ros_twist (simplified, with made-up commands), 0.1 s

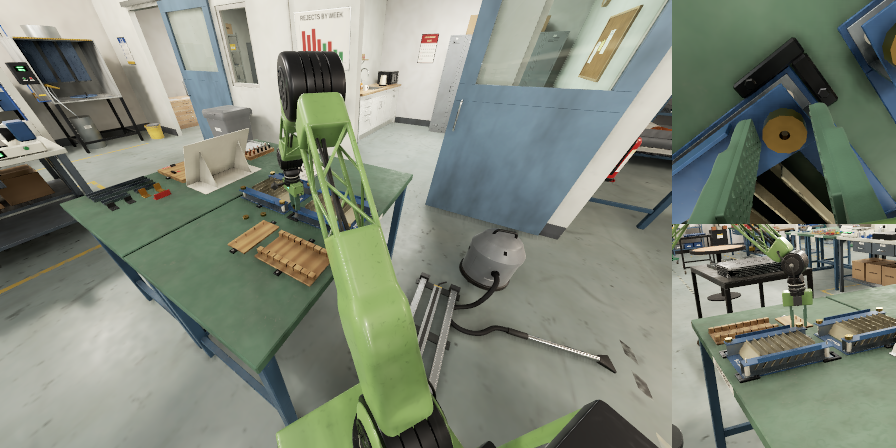R 903 -67 54, 0 0 -100, 99 15 0, 36. Base. Camera 18 156 628, 72 -35 -60, -44 -90 0

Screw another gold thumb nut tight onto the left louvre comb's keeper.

twist: {linear: {x: 0.000, y: 0.000, z: 0.000}, angular: {x: 0.00, y: 0.00, z: 1.51}}
gripper: {position: 0.036}
cmd_vel: {linear: {x: 0.000, y: 0.000}, angular: {z: 0.00}}
